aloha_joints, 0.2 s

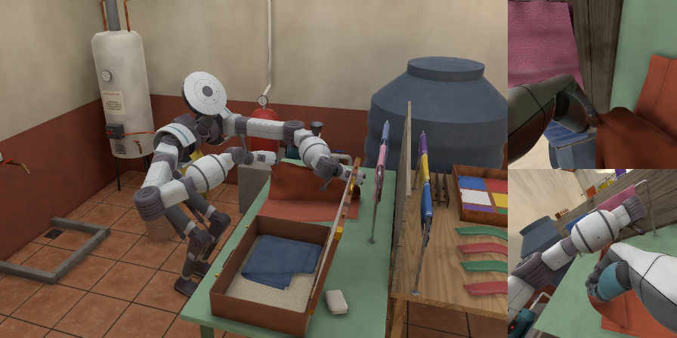R joints 113 66 -67 137 76 -37 91, 576 -17 239, -16 85 -50, 98 18 -1, 0, tips 19 49 153, 31 61 154, 4 64 156. L joints 128 8 -92 60 26 -105 27, 974 108 158, -9 86 -50, -99 -10 0, 0, tips 21 -45 154, 30 -63 155, 5 -58 153. Torso joints 275. Base. Camera 1442 -1709 1114, -45 78 -44, 87 49 -2
[2.227, 0.138, -1.600, 1.049, 0.458, -1.839, 0.465, 0.00, 0.021, -0.045, 0.154, 0.030, -0.063, 0.155, 0.005, -0.058, 0.153, 1.967, 1.145, -1.164, 2.397, 1.331, -0.643, 1.582, 0.00, 0.019, 0.049, 0.153, 0.031, 0.061, 0.154, 0.004, 0.064, 0.156, 0.275, 0.000, 0.000, 0.000]

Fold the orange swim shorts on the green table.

[2.242, 0.182, -1.605, 1.098, 0.471, -1.845, 0.466, 0.00, 0.025, -0.079, 0.140, 0.028, -0.040, 0.145, 0.006, -0.051, 0.150, 1.995, 1.063, -1.151, 2.407, 1.257, -0.706, 1.695, 0.00, 0.026, 0.080, 0.140, 0.028, 0.040, 0.145, 0.007, 0.050, 0.149, 0.275, 0.000, 0.000, 0.000]
